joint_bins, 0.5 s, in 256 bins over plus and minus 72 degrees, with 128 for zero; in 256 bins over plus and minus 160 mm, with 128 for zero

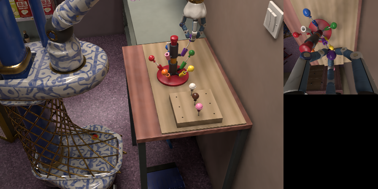R joints 23 40 40 72 -29 80 51, 595 -13 231, -3 -8 -100, 83 -56 2, 22, tips 0 -18 147, 18 11 146, -16 9 146. Torso joints 543. Base. Camera 390 -1074 916, -1 73 -69, 100 -2 -4

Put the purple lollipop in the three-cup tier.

129 127 127 135 128 122 130 13 128 128 128 128 128 128 128 129 129 128 128 128 128
